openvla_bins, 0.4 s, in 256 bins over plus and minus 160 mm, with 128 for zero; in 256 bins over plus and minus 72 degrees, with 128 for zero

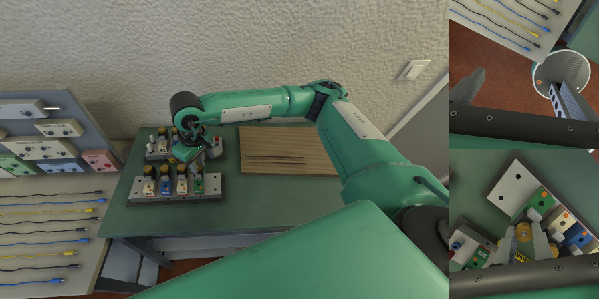R -86 52 549, 0 66 75, -58 61 -54, 23. L -533 120 254, 0 66 75, 94 -26 23, 110. Base. Head -20 49. Camera 561, 0 -66 -75

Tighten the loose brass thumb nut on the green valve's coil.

128 128 128 128 158 162 0 128 128 128 128 128 128 255 128 128 128 128 128
